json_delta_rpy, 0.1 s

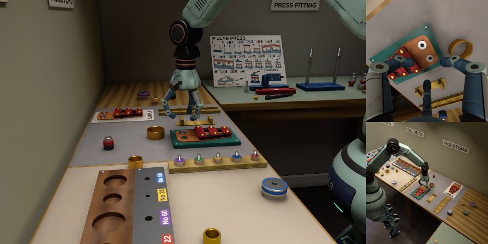R 449 -241 79, 1 0 -100, 73 -68 1, 59, tips 0 -37 139, 33 19 140, -32 19 139. Base. Camera 336 659 379, 12 -93 -33, -99 -13 0

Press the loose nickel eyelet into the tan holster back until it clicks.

{"arm": {"position": {"x": -11.4, "y": 6.0, "z": 15.0}, "grip": 0.42}}
